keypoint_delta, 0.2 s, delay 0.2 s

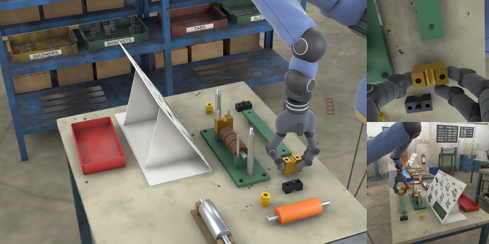R 278 987 1324, -1 100 0, 99 1 12, 38, tips 0 -32 176, 15 36 179, -15 22 176. Base. Camera 1034, -2 54 84, 100 3 0

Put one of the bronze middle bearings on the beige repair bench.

R500506500515500501485500498t500512496i500486497m500499500 B500500500
